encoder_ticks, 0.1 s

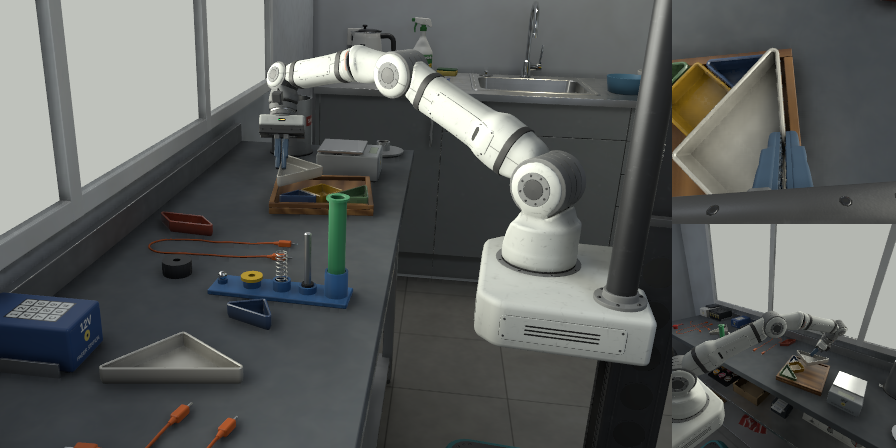R joints 28 60 44 22 96 47, 680 -240 88, -11 48 -87, 97 23 0, 3. Torso joints 444. Base. Camera 151 1356 546, 22 -91 -34, -97 -24 2
2370,2726,2551,2298,3145,2580,3,444,0,0,2048

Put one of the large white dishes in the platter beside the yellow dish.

2368,2733,2546,2297,3147,2584,0,444,0,0,2048
